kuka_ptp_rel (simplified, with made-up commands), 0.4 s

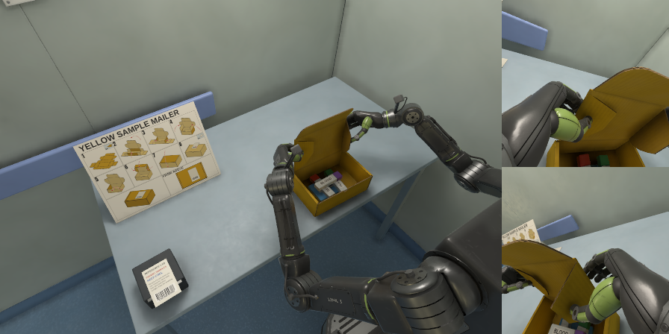R joints 38 29 -20 98 68 -60 51, 570 -93 954, 1 89 -45, 100 -2 -3, 55, tips 15 8 123, 21 77 125, 4 77 125, -12 78 122, -28 80 109. L joints 34 21 -12 100 57 -63 51, 578 91 953, 9 -88 -46, -99 -10 -1, 0, tips 16 -46 121, 20 -60 125, 4 -60 124, -13 -60 122, -28 -59 109. Torso joints 339. Base. Camera 38 557 1687, 59 -30 -75, -50 -86 -5

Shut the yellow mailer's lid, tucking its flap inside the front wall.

R: PTP_REL {A1 -0.35, A2 1.42, A3 1.33, A4 -0.86, A5 2.47, A6 -0.35, A7 -2.14}
R: GRIP(63.8)
R: SET_thumb({thumb_x -0.1, thumb_y -1.5, thumb_z 1.0})
R: SET_index({index_x 0.0, index_y 7.8, index_z 1.1})
R: SET_middle({middle_x 0.0, middle_y 7.7, middle_z 0.2})
R: SET_ring({ring_x 0.0, ring_y 7.6, ring_z 0.0})
R: SET_little({little_x 0.7, little_y 7.7, little_z -0.6})
